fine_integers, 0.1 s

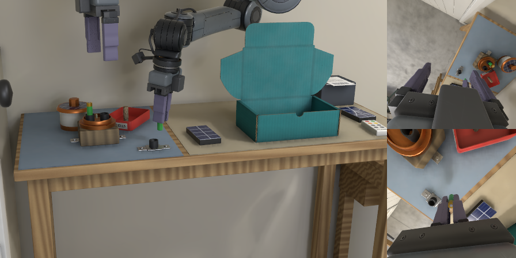R 387 -137 65, 8 -10 -99, -77 -64 0, 13. L 576 -11 265, 0 0 -100, 0 -100 0, 94. Base. Camera 928 1044 453, -45 -84 -31, -88 47 1
38706,-13658,6460,27868,-13055,1779,1284,57587,-1083,26457,31414,0,-12,9400,0,0,0

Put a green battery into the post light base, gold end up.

41470,-15411,7994,27750,-13270,1787,0,57627,-1085,26481,31416,0,-3,9400,3,9,1
